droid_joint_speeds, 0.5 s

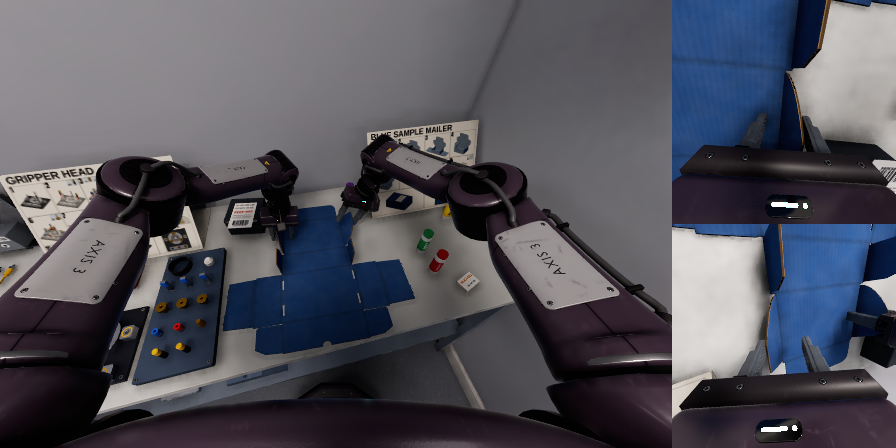R joints 88 2 -120 33 -57 44 124, 643 -37 63, -7 40 -91, -15 90 41, 50. L joints 91 12 -123 52 -68 17 142, 607 184 18, -2 10 -99, -17 98 11, 49. Torso joints 766. Base. Head 0 49. Camera 133 -1 625, 66 0 -75, 0 -100 0

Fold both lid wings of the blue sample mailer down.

[-0.03, -0.14, 0.02, -0.03, 0.08, -0.05, 0.15, 0.55, 0.00, 0.00, 0.00, 0.01, 0.00, -0.01, 0.01, 0.54, 0.000, 0.000, 0.000, 0.000, 0.00, 0.00]
